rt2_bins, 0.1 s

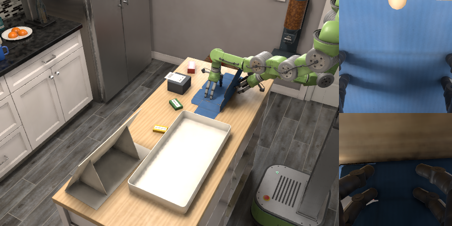R 494 -55 930, 70 -4 -71, 6 100 0, 55, tips 18 -36 147, 18 35 147, -18 33 146, -18 -35 147. L 636 12 894, 2 0 -100, 1 -100 0, 126, tips 18 75 146, 18 -75 146, -18 -76 146, -18 76 145. Base. Camera 20 1624 2133, 39 -66 -64, -87 -50 -1

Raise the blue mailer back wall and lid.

0 133 133 126 128 128 130 143 128 128 128 128 128 128 128 128 128 128 128 128 128 128 128 128 128 128 15 128 128 128 128 128 128 128 128 128 128 128 128 128 128 128
